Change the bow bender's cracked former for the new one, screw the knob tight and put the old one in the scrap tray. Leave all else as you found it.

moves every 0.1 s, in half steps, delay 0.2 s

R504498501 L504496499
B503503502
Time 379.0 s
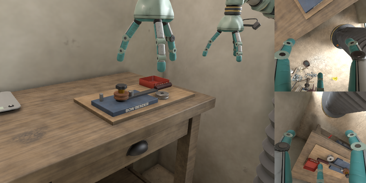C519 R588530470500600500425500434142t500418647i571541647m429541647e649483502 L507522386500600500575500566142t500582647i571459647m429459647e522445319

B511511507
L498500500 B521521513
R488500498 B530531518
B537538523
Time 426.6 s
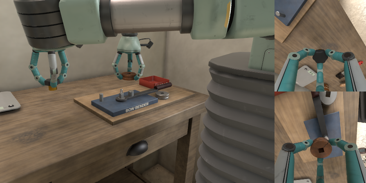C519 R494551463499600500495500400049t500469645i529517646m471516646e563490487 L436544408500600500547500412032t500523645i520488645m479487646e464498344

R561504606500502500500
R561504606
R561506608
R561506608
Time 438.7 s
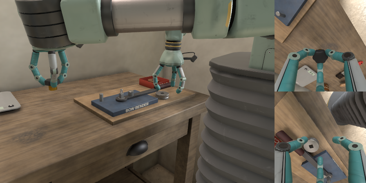C519 R532563461500600500461500408076t500453646i540523646m460523646e589502503 L436544407500600500547500412032t500523645i520488645m479487646e464498344

R487516518
R487528518500498500500
R492538511
R499540506
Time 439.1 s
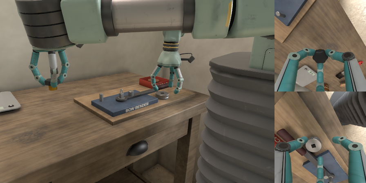C519 R530566464500600500462500408076t500453646i540523646m460523646e589504503 L436544407500600500547500412032t500523645i520488645m479487646e464498344

R502532500
R504522499
R504510499
hold
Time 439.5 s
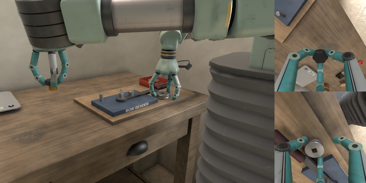C519 R529572465500600500462500408076t500453646i540523646m460523646e589508502 L436544408500600500547500412032t500523645i520488645m479487646e464498344

hold
Rt500504500i496498500m504498500
Rt500508500i494497500m506497500
Rt500510499i488493498m512493498
R502498500t500502500i498499500m502499500
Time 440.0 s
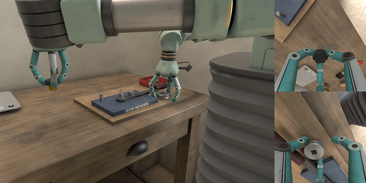C519 R529573465500600500462500408071t500457646i537522646m463521646e589508502 L436544407500600500547500412032t500523645i520488645m479487646e464498344

Ri497498500m499500500
R502498498t500514497i485491496m517489495
Rt500529490i468482485m534480484
Rt500537484i461477475m544474474
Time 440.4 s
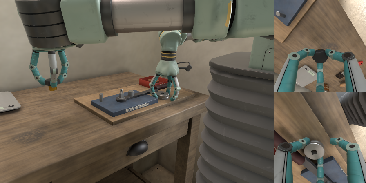C519 R529573465500600500462500408060t500461646i530517646m466520646e589508502 L436544407500600500547500412032t500523645i520488645m479487646e464498344

Rt500532487i477487485m537476479
Rt500524491i493495497m528478486
Rt500517495i500500502m519481492
Rt500511498i507504505m511485496
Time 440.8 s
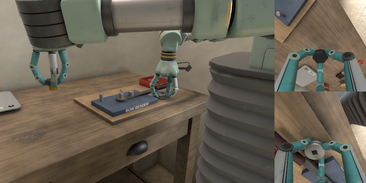C519 R529573466500600500461500408043t500464645i513508639m470522646e589508502 L436544408500600500547500412032t500523645i520488645m479487646e464498344

Rt500507499i510506505m506487498
Rt500505499i512507504m503489498
R505498497t500504499i510505502m501491499
R510500492t500504499i507504501m501493499
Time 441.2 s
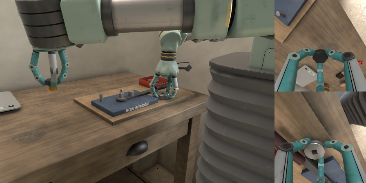C519 R529573465500600500461500408052t500461646i522513644m468521646e589508502 L436544407500600500547500412032t500523645i520488645m479487646e464498344

R517500485t500508498i500500499m505491498
R522498479t500514497i491495497m513488496
R522498479t500513497i490494496m515490495
Rt500501500i499499500m505497499
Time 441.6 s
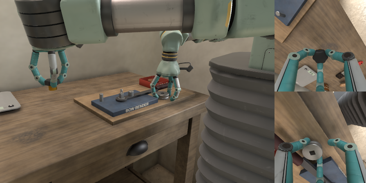C519 R531573463500600500462500408054t500463646i525514644m466518646e589509502 L436544408500600500547500412032t500523645i520488645m479487646e464498344

Rt500491501i507504502m494503501
Rt500487502i510506503m489506502
Rt500490501i509505502m490506502
Rt500495500i508505501
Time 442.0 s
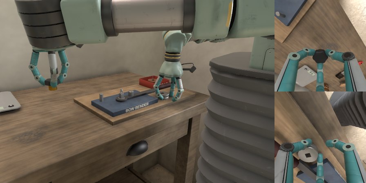C519 R532573461500600500462500408054t500461646i526515644m468518646e590509502 L436544407500600500547500412032t500523645i520488645m479487646e465498344

R504496499t500498500i508505501
Ri507504501m499501500
hold
hold
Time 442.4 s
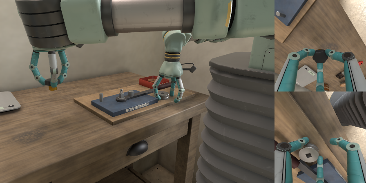C519 R533573461500600500462500408069t500456646i535520646m462521647e590509502 L436544408500600500547500412032t500523645i520488645m479487646e465498344

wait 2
R502496498t500497500i503502500m498502500
hold
R502494498
R502494500 Lt499470483i464519474
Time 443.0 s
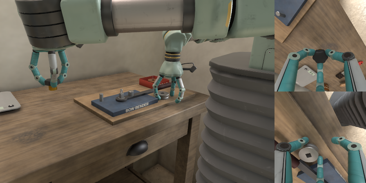C519 R533573461500600500462500408074t500454646i539522646m461522647e590509502 L436544407500600500547500412032t500523645i520488645m479487646e464498344

R502490500 Lt499470483
R502484500 Lt499470483
R502474498 Lt499471483
R502464498 Lt499471483
